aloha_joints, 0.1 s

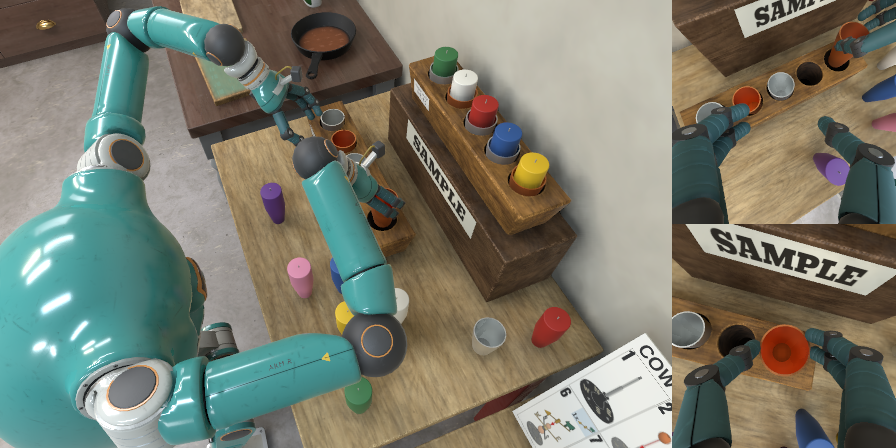R joints 113 34 -57 103 57 -100 156, 560 47 160, 57 9 -82, 29 -95 10, 50, tips 0 -34 146, 12 31 146, -12 35 147. L joints 71 101 -16 131 -82 70 -60, 470 241 206, 50 -28 -82, -49 -87 0, 76, tips 0 47 146, 12 -46 146, -12 -46 147. Torso joints 367. Base. Camera 317 -478 934, 14 54 -83, 94 -34 -5
[1.241, 1.768, -0.273, 2.288, -1.429, 1.229, -1.048, 0.60, 0.000, 0.047, 0.146, 0.012, -0.046, 0.146, -0.012, -0.046, 0.147, 1.968, 0.591, -0.996, 1.789, 0.991, -1.749, 2.717, 0.40, 0.000, -0.034, 0.146, 0.012, 0.031, 0.146, -0.012, 0.035, 0.147, 0.367, 0.000, 0.000, 0.000]

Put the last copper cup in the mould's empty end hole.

[1.241, 1.769, -0.272, 2.289, -1.428, 1.229, -1.048, 0.61, 0.000, 0.047, 0.146, 0.012, -0.046, 0.146, -0.012, -0.047, 0.147, 1.913, 0.587, -1.023, 1.815, 0.939, -1.725, 2.736, 0.36, 0.000, -0.032, 0.145, 0.012, 0.031, 0.147, -0.012, 0.031, 0.147, 0.367, 0.000, 0.000, 0.000]
